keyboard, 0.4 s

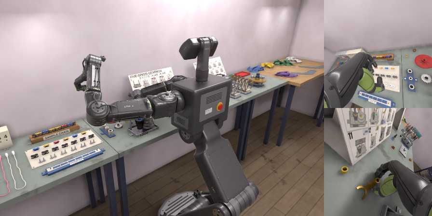R -105 752 1497, 0 100 1, 68 0 73, 33, tips 15 22 124, 24 71 126, 6 71 125, -10 40 66, -22 39 60. L -414 448 1183, 6 98 17, 94 0 -35, 20, tips 17 -22 106, 17 -71 108, 6 -44 74, -10 -40 66, -22 -39 60. Base. Camera 769, 0 42 91, 100 1 0

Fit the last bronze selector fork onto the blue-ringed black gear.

R> x11 thumb 0 5 0 index 0 -6 1 middle 0 -5 0
